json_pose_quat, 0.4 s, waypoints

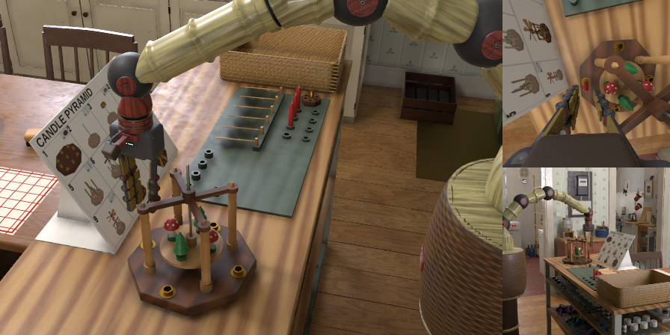R 783 146 151, 0 0 -100, -99 17 0, 30. Base. Camera 365 1044 907, 18 -80 -57, -97 -23 2
{"arm": {"position": [0.783, 0.146, 0.151], "rotation": [0.001, -0.646, 0.764, 0.000], "gripper": 0.030}, "base": [0.000, 0.000, 0.000]}

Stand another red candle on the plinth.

{"arm": {"position": [0.772, 0.116, 0.251], "rotation": [0.002, -0.642, 0.766, -0.001]}}
